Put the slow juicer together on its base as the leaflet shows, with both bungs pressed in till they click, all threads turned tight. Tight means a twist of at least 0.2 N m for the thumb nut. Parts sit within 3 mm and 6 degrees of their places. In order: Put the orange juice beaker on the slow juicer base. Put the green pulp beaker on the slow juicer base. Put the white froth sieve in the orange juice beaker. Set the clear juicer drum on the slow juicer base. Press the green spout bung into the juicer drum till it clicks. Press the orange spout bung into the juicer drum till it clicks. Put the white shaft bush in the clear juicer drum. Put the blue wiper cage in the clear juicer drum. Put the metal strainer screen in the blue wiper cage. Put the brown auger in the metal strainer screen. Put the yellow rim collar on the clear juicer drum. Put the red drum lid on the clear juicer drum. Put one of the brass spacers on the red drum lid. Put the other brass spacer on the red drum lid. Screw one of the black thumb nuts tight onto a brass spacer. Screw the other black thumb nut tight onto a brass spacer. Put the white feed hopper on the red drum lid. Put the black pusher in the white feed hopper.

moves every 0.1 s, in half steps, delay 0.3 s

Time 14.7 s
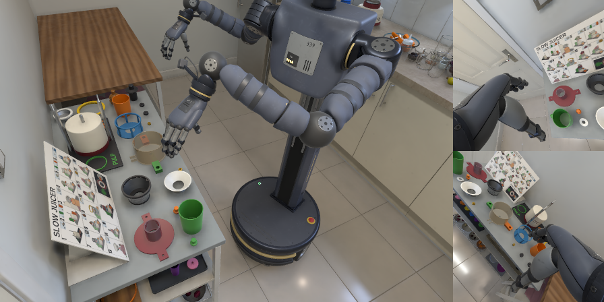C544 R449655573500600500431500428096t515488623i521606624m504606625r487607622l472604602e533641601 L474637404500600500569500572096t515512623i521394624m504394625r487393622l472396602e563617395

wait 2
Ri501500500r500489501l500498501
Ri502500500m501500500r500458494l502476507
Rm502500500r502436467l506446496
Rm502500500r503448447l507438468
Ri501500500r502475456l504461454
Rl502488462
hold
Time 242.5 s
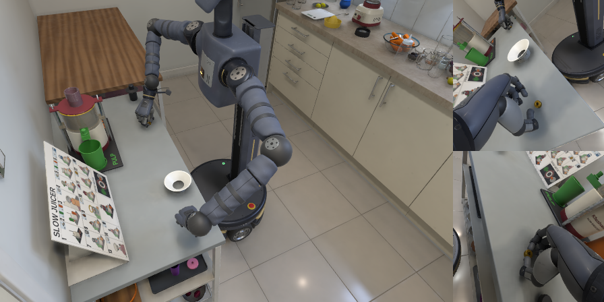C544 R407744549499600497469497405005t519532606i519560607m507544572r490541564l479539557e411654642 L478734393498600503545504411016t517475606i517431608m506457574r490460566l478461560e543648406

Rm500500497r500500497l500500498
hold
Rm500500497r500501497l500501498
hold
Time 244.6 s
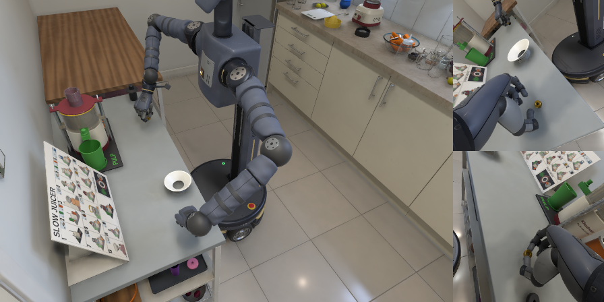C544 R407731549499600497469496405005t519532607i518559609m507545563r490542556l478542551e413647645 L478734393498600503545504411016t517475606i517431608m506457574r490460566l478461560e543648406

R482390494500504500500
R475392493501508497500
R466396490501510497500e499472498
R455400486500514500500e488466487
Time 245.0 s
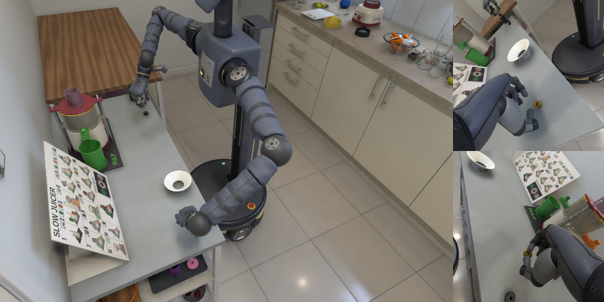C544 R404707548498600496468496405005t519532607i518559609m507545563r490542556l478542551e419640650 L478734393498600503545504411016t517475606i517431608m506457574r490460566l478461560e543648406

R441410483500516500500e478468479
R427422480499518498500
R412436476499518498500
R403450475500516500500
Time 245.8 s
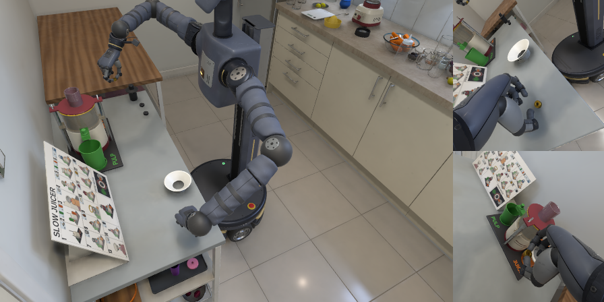C544 R374673540499600497448497415005t519532607i518559609m507545563r490542556l478542551e409628640 L478734393498600503545503411016t517475606i517431608m506457574r490460566l478461560e543648406

R400458472e464480439
R401460469e466480434
R402462462t500518489i504481487r500501499
R406466455
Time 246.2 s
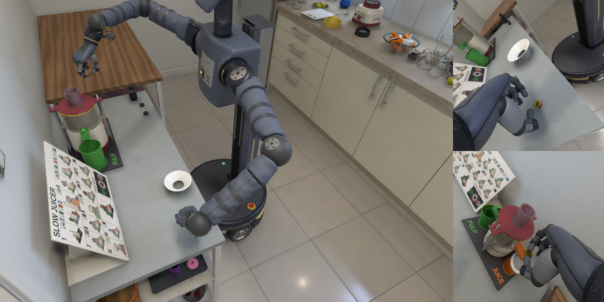C544 R351665534499600496445496416005t519532607i518559609m507545563r490542556l478542551e401623627 L478734393498600503545503411016t517475606i517431608m506457574r490460566l478461560e543648406

R422482441
R441500431
R466522419
R487538410e485508417
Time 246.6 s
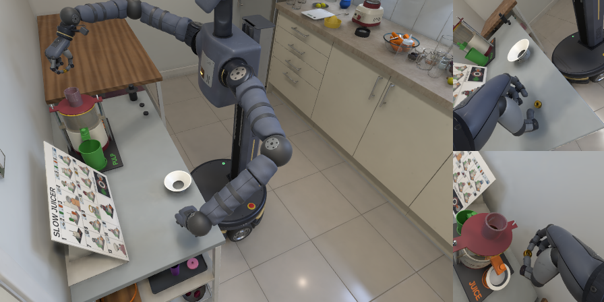C544 R332658523499600496446496416005t519533606i519559609m507545563r490543556l478542551e393621608 L478734393498600503545503411016t517475606i517431608m506457574r490460566l478461560e543648406

R503548408
R510548414
R507534434
R501518456
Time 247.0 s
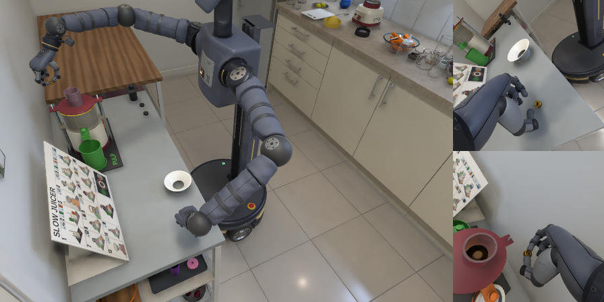C544 R328665504499600497445496416005t519533606i519559609m507545563r490543556l478542551e390623589 L478734393498600503545503411016t517475606i517431608m506457574r490460566l478461560e543648406

R500506478
hold
hold
hold
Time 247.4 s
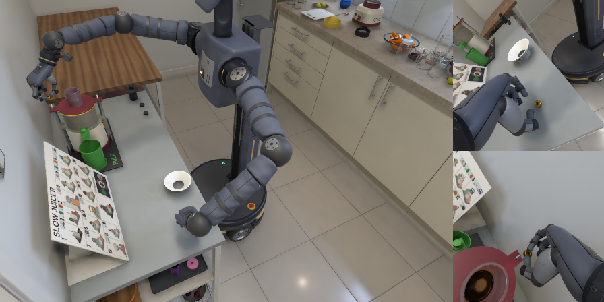C544 R329670493499600497445496416005t519533606i519559609m507545563r490543556l478542551e389626580 L478734393498600503545504411016t517475606i517431608m506457574r490460566l478461560e543648406

hold
R500500500
R500502500
R500506500
R500510500
R500510500
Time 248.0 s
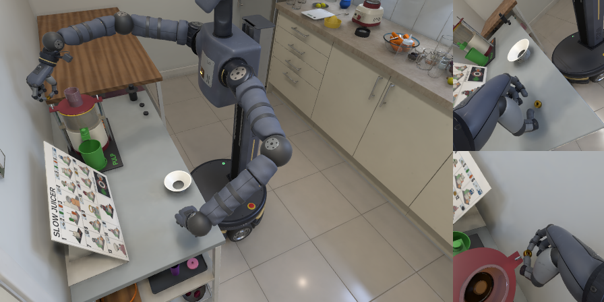C544 R329670493498600496445496416005t519533606i519559609m507545563r490543556l478542551e389626580 L478734393498600503545504411016t517475606i517431608m506457574r490460566l478461560e543648406

R500510500
R500510500
R500510500
R500510500
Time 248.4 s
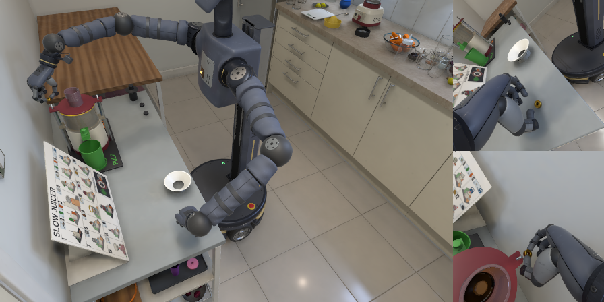C544 R329672493498600496445496416005t519533606i519559609m507545563r490543556l478542551e389627580 L478734393498600503545504411016t517475606i517431608m506457574r490460566l478461560e543648406

R501510502
R501510502
R500508500
R500506500
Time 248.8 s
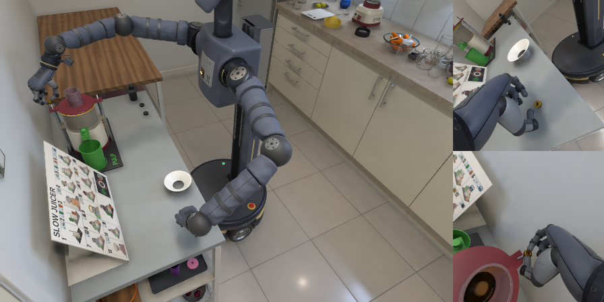C544 R329674493498600496445496416005t519533606i519559609m507545563r490543556l478542551e389628580 L478734393498600503545504411016t517475606i517431608m506457574r490460566l478461560e543648406

R500504500
R498502501
R499502498
hold
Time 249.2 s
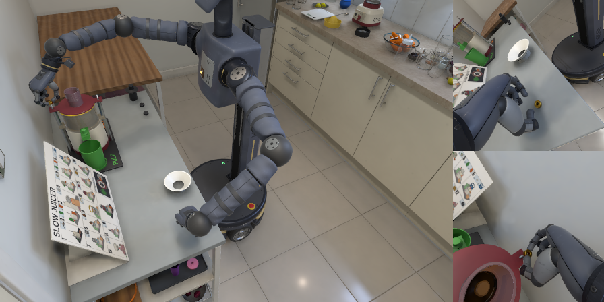C544 R329676493498600496445496416005t519533606i519559609m507545563r490543556l478542551e389629580 L478734393498600503545504411016t517475606i517431608m506457574r490460566l478461560e543648406

R504500500
R503500503
hold
R497502503
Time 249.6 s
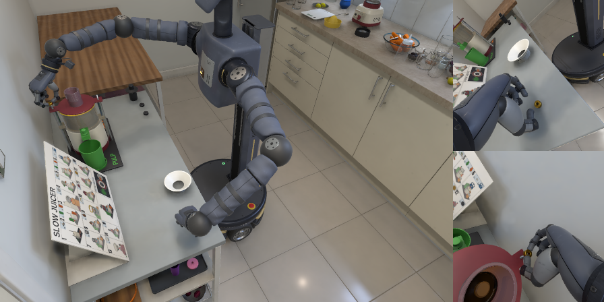C544 R329676493498600496445496416005t519533606i519559609m507545563r490543556l478542551e389629580 L478734393498600503545504411016t517475606i517431608m506457574r490460566l478461560e543648406

hold
R497500499
R499500498e500494494
R503500497
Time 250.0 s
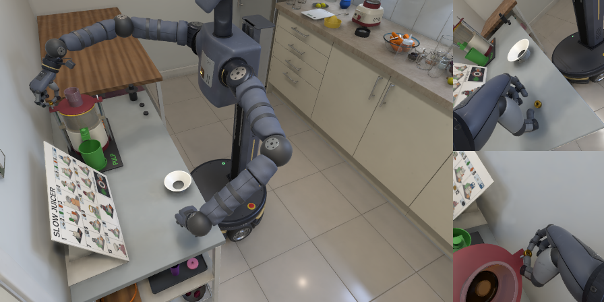C544 R329677494498600496445496416005t519533606i519559609m507545563r490543556l478542551e389629580 L478734393498600503545504411016t517475606i517431608m506457574r490460566l478461560e543648406

R504500498
R503500501
R502500504
R499500503
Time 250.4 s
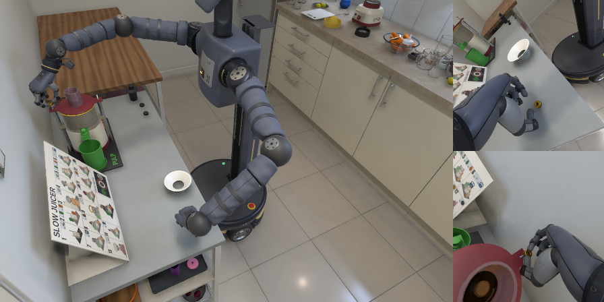C544 R329677493498600496445496416005t518533607i519559609m507545563r490543556l478542551e389628580 L478734393498600503545504411016t517475606i517431608m506457574r490460566l478461560e543648406

hold
R500502500
hold
R500504500
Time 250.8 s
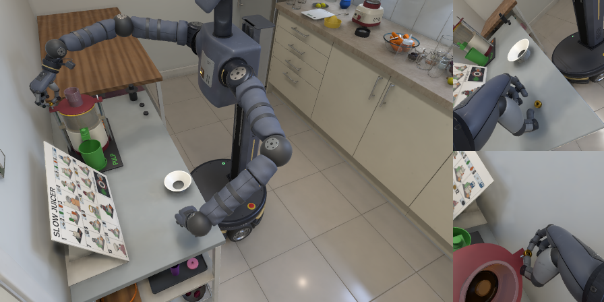C544 R329677494498600496445496416005t519533606i519559609m507545563r490543556l478542551e389628580 L478734393498600503545504411016t517475606i517431608m506457574r490460566l478461560e543648406

R500504500
R500506500
R500508500
R500510500
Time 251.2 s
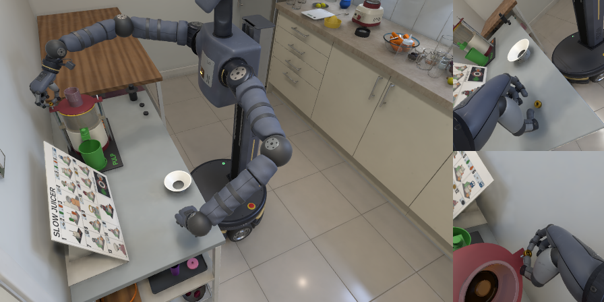C544 R329678493498600496445496416005t519533606i519559609m507545563r490543556l478542551e389629580 L478734393498600503545504411016t517475606i517431608m506457574r490460566l478461560e543648406

R500510500
R500510500
R500510500
R501510502
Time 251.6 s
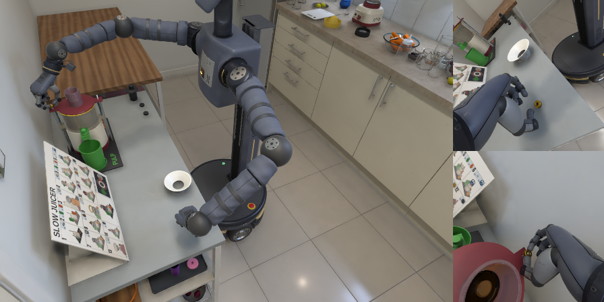C544 R329680493498600496445496416005t519533606i519559609m507545563r490543556l478542551e389630580 L478734393498600503545504411016t517475606i517431608m506457574r490460566l478461560e543648406

R501508502
R500504500
hold
R500504500502500499500
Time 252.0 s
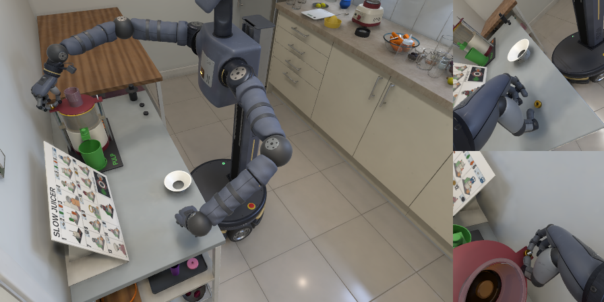C544 R329682493498600496445496416005t519533606i519559609m507545563r490543556l478542551e389631580 L478734393498600503545504411016t517475606i517431608m506457574r490460566l478461560e543648406

hold
Rt500517490i504481486
Rt500509496i502489494 L499506503
Rt501500500i500499500 L499518507
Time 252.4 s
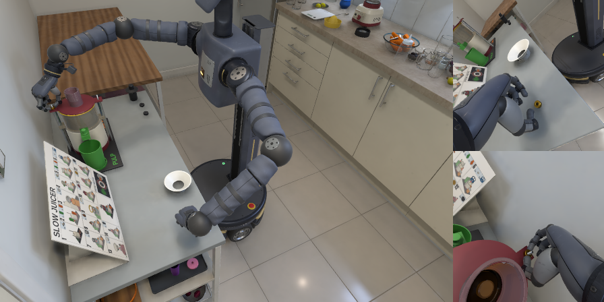C544 R329682493498600497445496416005t519533606i519559609m507545563r490543556l478542551e389631580 L478734393498600503545504411016t517475606i517431608m506457574r490460566l478461560e543648406

Rt500498500i500501500 L499530507501502497500
Rt500497501i499503500 L499538507
R500496500t499496500i499504500 L498538505
R500482500t499492501i499510500m500499503r500499502l500499501 L499530503
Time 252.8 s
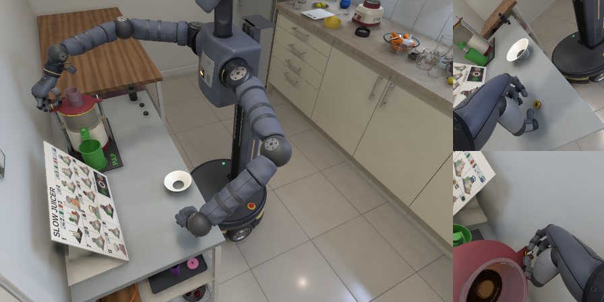C544 R329682493498600497445496416005t519532607i519560609m507545563r490543556l478542551e389631580 L478737394498600503545504411016t517475606i517431608m506457574r490460566l478461560e541649406

R500464500i499508499m500499507r500496504l501498505 L501518502
R500448500t499497499i500505499m500498507r500499505l500499503
R503448501t499501499i500500499m500499507r500499503l501498506
R502456499i500499500m500500505r500501504e503476497
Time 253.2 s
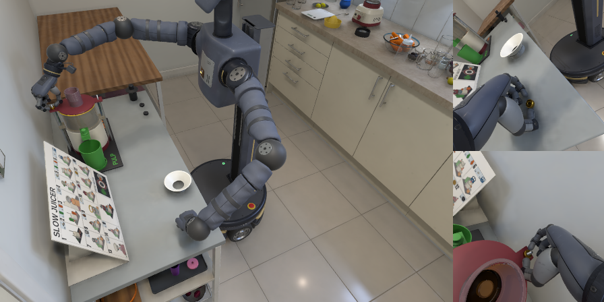C544 R329679493498600497445497416015t518526607i518567609m507544564r490543557l478542552e389629580 L478744395499600504545504411016t517475606i517431608m506457574r490460566l478461560e539652406

R500470500e503480497
Rr500501503l500500502 Lt500500501
Rr500500502 L500502500
Rm500500501
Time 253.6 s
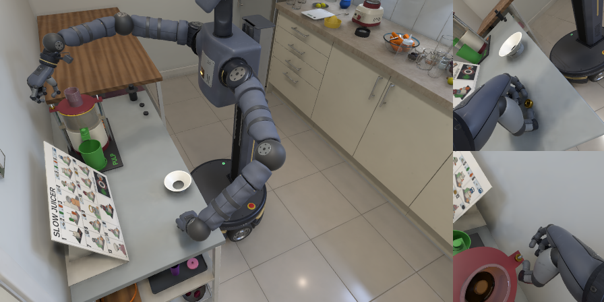C544 R329669493498600497445497416016t517525606i517569608m507543573r490541562l479539558e390625579 L478744395499600503545503411015t517475606i517431608m506457574r490460566l478461560e539652406

Rr500499501
R499500498t500499501i500501502 Lt501501501
Rt501494509i499509511m499501512
Rt500481517i501522517m498512533
Rt500470515i503531513m499541547r500500501
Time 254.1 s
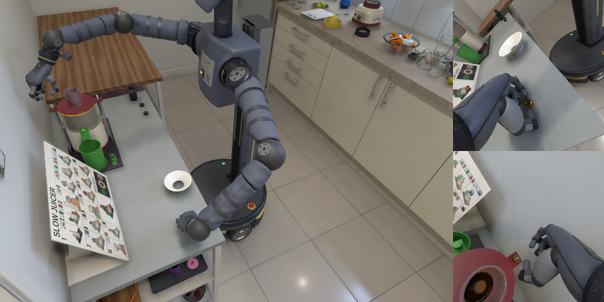C544 R329668494498600497445497416016t517525606i517569608m507544574r490541565l478539559e390624579 L478744395499600503545503411015t517474606i517431608m506457574r490460566l478461560e539652406

Rt500470508i506526505m500555539
Rt499480501i506514500m502550518 Lt501501502
Rt498491499i504506500m501528503
Rt498497499m501512499
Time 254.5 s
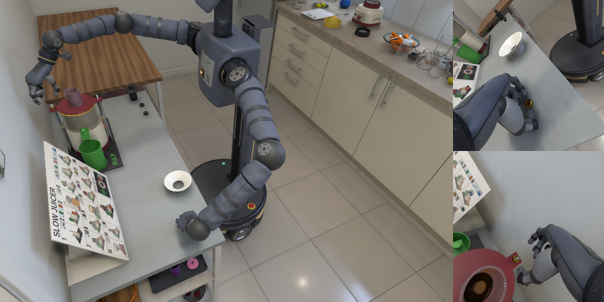C544 R329668493498600497445497416064t517502624i519596625m505566617r490541565l478539559e390624579 L478744395499600503545503411015t517475606i517431608m506457574r490460566l478461560e539652406

R500500500
Lt501495500i501505500
Lt500495500
L500502500i500505500
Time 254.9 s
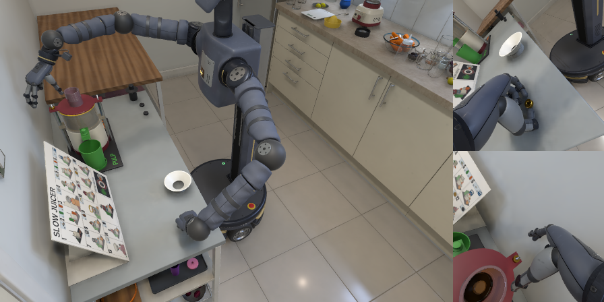C544 R329668493498600497445497416096t516488623i523605624m506605626r490541566l478539559e390624579 L478744395499600503545503411016t517475607i517431608m506457574r490460566l478461560e539652406

Li500505500
Li500505500
Lt500498500i500505500
Lt500497500i500505500
